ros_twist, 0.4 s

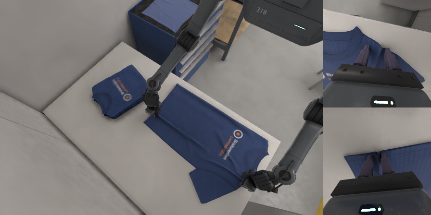R 477 -308 15, 0 0 -100, -100 0 0, 25. L 479 319 14, 0 0 -100, 100 0 0, 44. Base. Camera 733 15 1029, -29 -29 -91, -63 78 -5

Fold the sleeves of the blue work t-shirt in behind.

right_twist: {linear: {x: 0.000, y: 0.000, z: 0.000}, angular: {x: 0.01, y: 0.01, z: 0.01}}
right_gripper: {position: 0.020}
left_twist: {linear: {x: 0.000, y: 0.000, z: 0.000}, angular: {x: -0.01, y: 0.00, z: 0.00}}
left_gripper: {position: 0.040}
cmd_vel: {linear: {x: 0.000, y: 0.000}, angular: {z: 0.000}}
